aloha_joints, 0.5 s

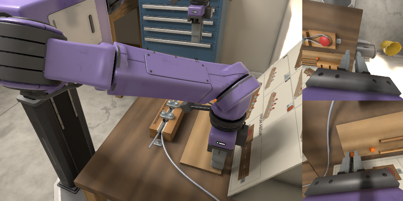R joints 108 21 54 71 -40 -82 61, 604 -149 26, 0 0 -100, -4 100 0, 12. L joints 132 69 58 120 -39 -108 82, 424 279 142, 0 0 -100, 1 100 0, 20. Torso joints 707. Base. Camera 623 -520 472, -36 71 -60, 91 42 -5
[2.302, 1.197, 1.010, 2.103, -0.686, -1.893, 1.427, 0.21, 1.879, 0.374, 0.942, 1.237, -0.693, -1.431, 1.058, 0.13, 0.707, 0.000, 0.000, 0.000]

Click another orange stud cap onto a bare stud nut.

[2.302, 1.199, 1.010, 2.103, -0.686, -1.893, 1.426, 0.21, 2.004, 0.383, 0.956, 1.445, -0.673, -1.444, 1.228, 0.00, 0.707, 0.000, 0.000, 0.000]
